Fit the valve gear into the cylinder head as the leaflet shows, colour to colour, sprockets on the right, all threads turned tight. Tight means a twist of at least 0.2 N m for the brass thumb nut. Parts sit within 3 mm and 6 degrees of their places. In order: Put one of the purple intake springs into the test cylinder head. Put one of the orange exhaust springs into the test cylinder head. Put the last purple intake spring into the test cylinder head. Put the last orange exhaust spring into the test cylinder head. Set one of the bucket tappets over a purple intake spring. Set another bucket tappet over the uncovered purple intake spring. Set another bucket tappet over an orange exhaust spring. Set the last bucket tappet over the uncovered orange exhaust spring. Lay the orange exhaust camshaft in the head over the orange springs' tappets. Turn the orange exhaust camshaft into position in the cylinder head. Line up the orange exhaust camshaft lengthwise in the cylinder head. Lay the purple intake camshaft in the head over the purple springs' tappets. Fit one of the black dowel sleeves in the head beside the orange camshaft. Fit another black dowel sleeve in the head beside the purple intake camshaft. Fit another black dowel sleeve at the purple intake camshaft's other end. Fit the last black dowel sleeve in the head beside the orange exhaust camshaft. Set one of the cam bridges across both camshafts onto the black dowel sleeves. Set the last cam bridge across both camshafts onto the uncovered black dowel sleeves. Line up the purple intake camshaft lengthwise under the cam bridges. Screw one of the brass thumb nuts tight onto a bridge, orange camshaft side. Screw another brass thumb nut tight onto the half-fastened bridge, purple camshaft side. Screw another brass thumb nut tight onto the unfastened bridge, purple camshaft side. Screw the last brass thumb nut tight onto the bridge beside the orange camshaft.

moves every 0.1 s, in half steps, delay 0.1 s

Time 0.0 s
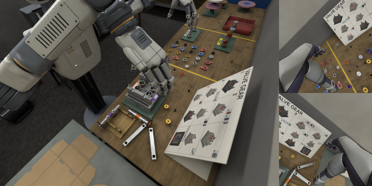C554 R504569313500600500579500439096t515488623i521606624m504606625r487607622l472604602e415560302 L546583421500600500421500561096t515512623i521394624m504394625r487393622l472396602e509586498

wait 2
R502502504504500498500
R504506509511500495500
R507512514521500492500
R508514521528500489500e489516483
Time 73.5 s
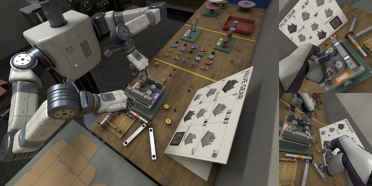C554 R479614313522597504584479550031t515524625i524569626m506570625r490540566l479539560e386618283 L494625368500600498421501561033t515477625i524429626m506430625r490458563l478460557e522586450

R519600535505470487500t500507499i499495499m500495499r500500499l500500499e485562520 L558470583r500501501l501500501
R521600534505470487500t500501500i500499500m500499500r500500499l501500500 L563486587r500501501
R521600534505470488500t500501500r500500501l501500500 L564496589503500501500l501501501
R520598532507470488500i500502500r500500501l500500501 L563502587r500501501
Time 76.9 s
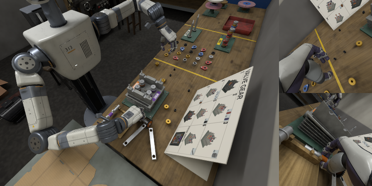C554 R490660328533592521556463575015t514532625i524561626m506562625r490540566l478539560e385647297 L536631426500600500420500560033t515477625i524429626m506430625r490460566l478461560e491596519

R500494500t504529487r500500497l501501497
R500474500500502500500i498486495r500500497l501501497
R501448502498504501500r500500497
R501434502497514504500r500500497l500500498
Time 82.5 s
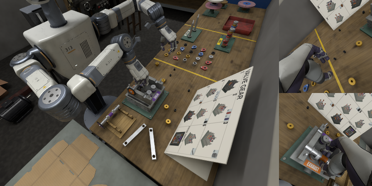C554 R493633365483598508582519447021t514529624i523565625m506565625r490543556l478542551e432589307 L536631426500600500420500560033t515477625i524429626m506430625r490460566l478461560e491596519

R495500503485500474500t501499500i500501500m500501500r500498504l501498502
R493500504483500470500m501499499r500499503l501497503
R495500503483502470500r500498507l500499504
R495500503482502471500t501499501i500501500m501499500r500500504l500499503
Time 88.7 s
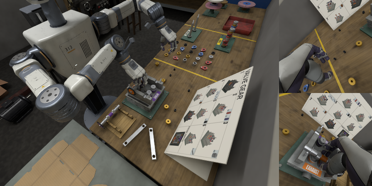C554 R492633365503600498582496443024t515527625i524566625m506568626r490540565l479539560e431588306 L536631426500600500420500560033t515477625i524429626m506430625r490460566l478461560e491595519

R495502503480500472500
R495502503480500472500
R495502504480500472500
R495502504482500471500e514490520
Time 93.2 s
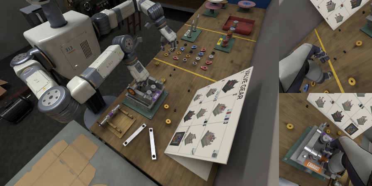C554 R493633365480597514580524445012t515533624i523560625m507560625r490543556l478542551e432590306 L536631426500600500420500560033t515477625i524429626m506430625r490460566l478461560e491596519

R498502501m499493498
hold
hold
Rt501508498i499496499m500496499
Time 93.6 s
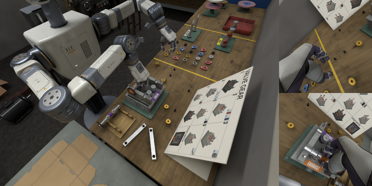C554 R493633365477596516579528445011t515534624i524560625m506560625r490543556l478542551e432590306 L536631426500600500420500560033t515477625i524429626m506430625r490460566l478461560e491596519

Rt501500500i500499500m500499500
Rt500498500i500502500m500502500
Rt500496500i500504500m500504500
Rt500496500i500504500m500505500
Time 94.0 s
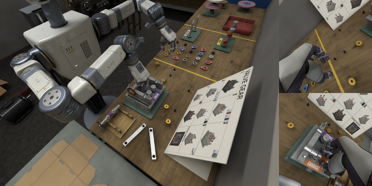C554 R493633365477596516579528445015t515532624i524562625m506561625r490543556l478542551e432590306 L536631426500600500420500560033t515477625i524429626m506430625r490460566l478461560e491596519

Rt500497500
hold
hold
Rm501503502
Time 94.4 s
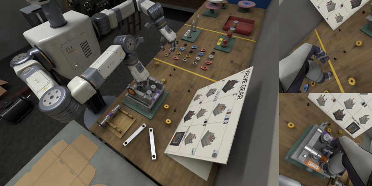C554 R493633365477596516579528445021t515528624i524565625m506564624r490543556l478542551e432590306 L536631426500600500420500560033t515477625i524429626m506430625r490460566l478461560e491596519

Rm501504502
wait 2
R500502500495500494500m500505502
R498502501490500485500
R496502502487500478500
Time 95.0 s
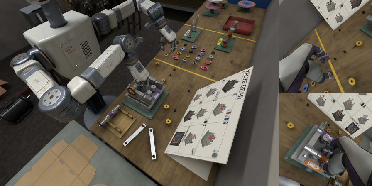C554 R493633365479597513580525445021t515528624i524565625m507564624r490543556l478542551e432590306 L536631426500600500420500560033t515477625i524429626m506430625r490460566l478461560e491596519

R496502500484500477500m500505503e496486497
R496502500484500477500
R496502500483500475500
R496502502483500475500m500499499r500498503l500499501
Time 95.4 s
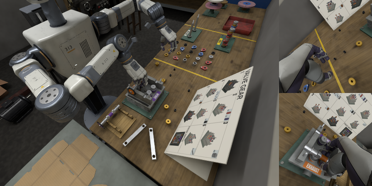C554 R492633365495600503582506444024t515528624i524565625m507569627r490543556l478542551e431588306 L536631426500600500420500560033t515477625i524429626m506430625r490460566l478461560e491595519

R496500502484500477500t500499500i500501500m500497498r500497504l501498505
R496500502486500480500r500498506l500499504
R496500502488500484500l500499503
R498500501493500490500l500500502
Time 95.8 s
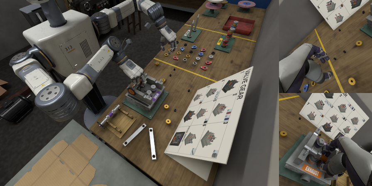C554 R492634365511599492582487444023t515528624i524566625m507566625r490540561l478540555e431586306 L536631426500600500420500560033t515477625i524429626m506430625r490460566l478461560e491595519

Rr500500502
Rr500500502l501500502
Rt500504500i500495500m500495500r500500503l501499503
hold
Rt500504500i500494500m500495500
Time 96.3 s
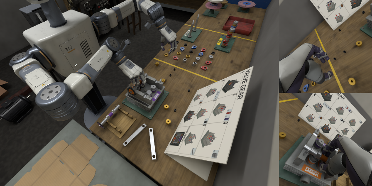C554 R492634365514599490581483444022t515528624i524565626m507565625r490540565l479539558e432586307 L536631426500600500420500560033t515477625i524429626m506430625r490460566l478461560e491595519

Rt500504500i500494500m500501500
Ri500499500
Rt500501500
Rt501504499i499495498m499495499
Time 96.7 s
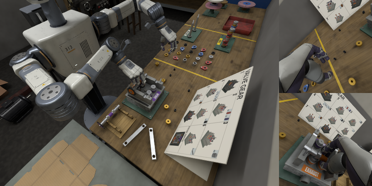C554 R492634365514599490581483444015t515533624i524562626m507564625r490540566l479539560e432586307 L536631426500600500420500560033t515477625i524429626m506430625r490460566l478461560e491595519

Rt501508497i498491497m499492498r500500497l500500498
Rt501512496i498489497m499491497l501500497
R500498500503500505500t501512496r500500497e497492499
R500498500507500510500r500500497l501501497
R500498500509500514500r500500497
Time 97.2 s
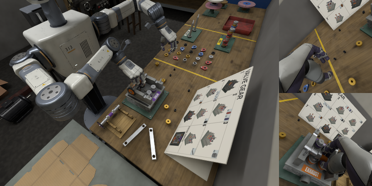C554 R492634365513599491581485444012t514534624i524560626m506562625r490540563l479539557e432586307 L536631426500600500420500560033t515477625i524429626m506430625r490460566l478461560e491595519

R502500499510500515500r500500497l500500498
R502500499510500515500r500500497l500500498
R500498500511500513500
Rr500501497l500501498
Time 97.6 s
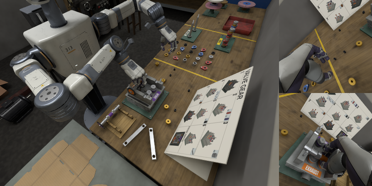C554 R492634365503600498582496443012t514534624i524560626m506561625r490540560l479539554e431586306 L536631426500600500420500560033t515477625i524429626m506430625r490460566l478461560e491596519

hold
hold
Rr499501499l500501499
hold
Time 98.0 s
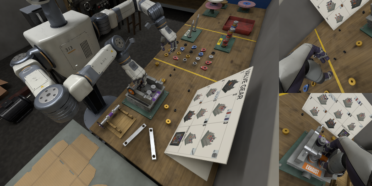C554 R492634365500600501582501443012t514534624i524560626m506562625r490541557l479540552e431587306 L536631426500600500420500560033t515477625i524429626m506430625r490460566l478461560e491596519

Rt501509497i499493497m500495498
Rt500503499i500498499m500498499r501500500
Rt500499500i500501500m500501500l500499501
Rt500497500i500503500m500503500
Rt500495500i499504500m500504500
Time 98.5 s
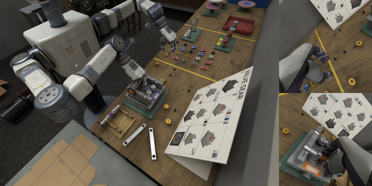C554 R492634365500600501582501443014t514533624i524561626m506563625r491542557l478541552e431587306 L536631426500600500420500560033t515477625i524429626m506430625r490460566l478461560e491596519

R500500500
Rt500499500i500502500
Rt500499500i500503500r500498502l501500502
Rr499499506l501498503
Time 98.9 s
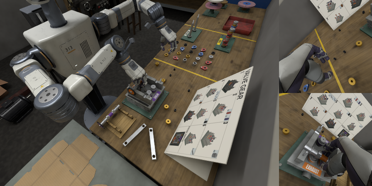C554 R492634365500600500582500443022t514529624i523565626m506566625r491542557l478540552e431587306 L536631426500600500420500560033t515477625i524429626m506430625r490460566l478461560e491596519

Rt501499501i500501500l501499505
Rr500500503
Rr500500502l500500503
Rr500500502
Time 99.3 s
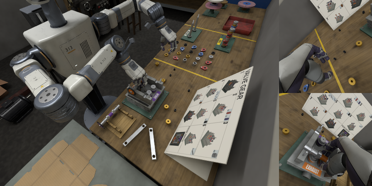C554 R492634365500600500582500443024t515528624i523567626m506567625r490540562l479539556e431587306 L536631426500600500420500560033t515477625i524429626m506430625r490460566l478461560e491596519

Rl500500502
Rt500499500r500500502
Rr500500502
R500500500502500504500
R502498499504500507500
R502498499506500508500
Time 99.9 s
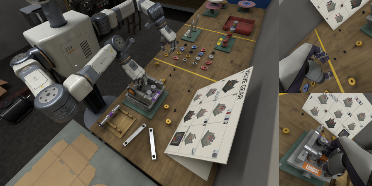C554 R492634365498600501582502444025t515527625i523567626m506567625r490540566l479539559e431587306 L536631426500600500420500560033t515477625i524429626m506430625r490460566l478461560e491596519

R504498500506500508500
R502498499504500507500
hold
R500500500
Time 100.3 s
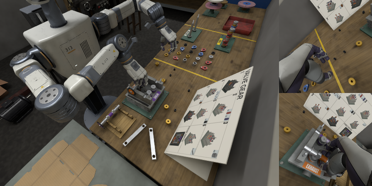C554 R492633365493600504582508444025t515527625i523567626m506567625r490540566l479539559e431587306 L536631426500600500420500560033t515477625i524429626m506430625r490460566l478461560e491596519

hold
Rt500506500i500493500m500495500
hold
Rt500506500i500493500m500495500
Rt500505500m500494500
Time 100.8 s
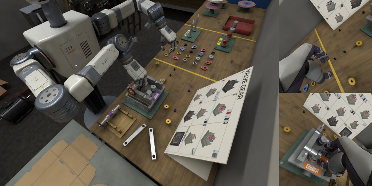C554 R492633365493600504582508444015t515532625i524562626m506563626r490540566l479539559e431587306 L536631426500600500420500560033t515477625i524429626m506430625r490460566l478461560e491596519

Rt500502499i500496499m500498499
Rt501507498i499495498m500497498r500500499l500500499
Rt501509497i499494498m500496498r500500497l501500497
Ri499494498
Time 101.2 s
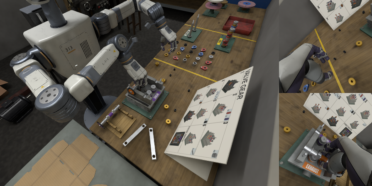C554 R493633365493600504582508444013t515533625i524560626m507562625r490540565l479539559e431587306 L536631426500600500420500560033t515477625i524429626m506430625r490460566l478461560e491596519

R498498501499500498500m499496498r500500497l501501497
R498498501496500493500r500500497l501500497
R496500502495500489500l500500498
R496498502493500490500r500500497l500500498
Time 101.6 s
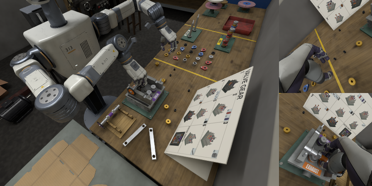C554 R492633365496600503582505444013t515533624i524560626m506561625r490540561l479539555e431587306 L536631426500600500420500560033t515477625i524429626m506430625r490460566l478461560e491596519

R496498502493500490500
R499500503493500490500r500501497l500501498
R499500503494500492500
hold
